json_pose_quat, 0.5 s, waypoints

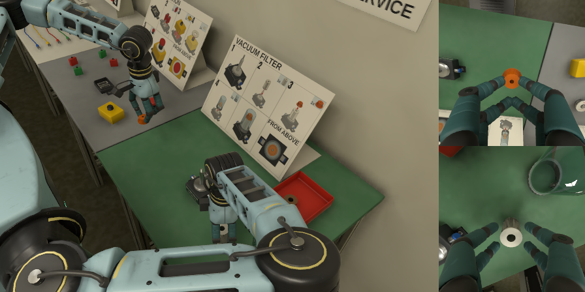R 401 -165 53, 0 0 -100, -59 -81 0, 40, tips 18 -29 131, 19 28 131, -19 28 131, -19 -29 131. L 446 213 161, 0 0 -100, -5 100 0, 17, tips 18 16 130, 19 -17 131, -19 -5 127, -19 6 127. Base. Camera 105 -465 762, 48 52 -71, 75 -66 2
{"right": {"position": [0.401, -0.165, 0.053], "rotation": [0.002, 0.951, -0.309, 0.000], "gripper": 0.040, "thumb": [0.018, -0.029, 0.131], "index": [0.019, 0.028, 0.131], "middle": [-0.019, 0.028, 0.131], "ring": [-0.019, -0.029, 0.131]}, "left": {"position": [0.446, 0.213, 0.161], "rotation": [0.002, -0.025, 1.000, 0.000], "gripper": 0.017, "thumb": [0.018, 0.016, 0.130], "index": [0.019, -0.017, 0.131], "middle": [-0.019, -0.005, 0.127], "ring": [-0.019, 0.006, 0.127]}, "base": [0.000, 0.000, 0.000]}

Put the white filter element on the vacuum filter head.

{"right": {"position": [0.401, -0.165, 0.044], "rotation": [0.002, 0.952, -0.306, 0.002], "thumb": [0.018, -0.028, 0.131], "ring": [-0.019, -0.028, 0.131]}, "left": {"position": [0.446, 0.214, 0.161], "rotation": [0.002, -0.021, 1.000, 0.001], "gripper": 0.003, "thumb": [0.018, -0.003, 0.122], "index": [0.020, 0.013, 0.114], "middle": [-0.019, 0.011, 0.118], "ring": [-0.019, -0.010, 0.118]}}
